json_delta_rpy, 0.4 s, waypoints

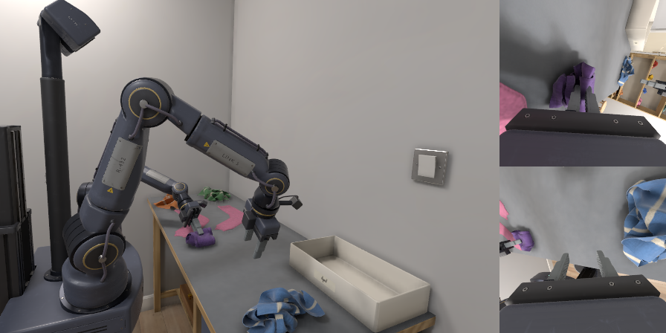R 437 -256 911, 0 42 -91, 0 -91 -42, 53. L 412 151 797, 17 -79 -59, 12 -58 81, 9. Base. Camera 94 -906 1231, 44 89 -14, 90 -44 4

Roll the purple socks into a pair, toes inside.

{"right": {"position": {"x": -0.1, "y": 0.0, "z": 0.0}}, "left": {"position": {"x": -0.2, "y": 0.2, "z": -1.7}, "rotation": {"roll": -0.3, "pitch": 0.1, "yaw": 0.3}, "grip": 0.04}}
